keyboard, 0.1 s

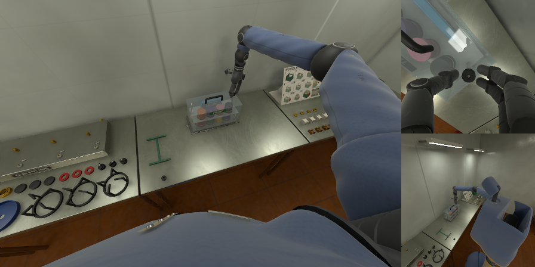R 233 666 839, 0 100 0, 49 0 87, 36, tips 0 -30 176, 15 28 177, -15 29 178. Base. Head -2 54. Camera 884, 0 81 58, 100 0 0

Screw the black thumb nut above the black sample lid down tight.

> q6 x1
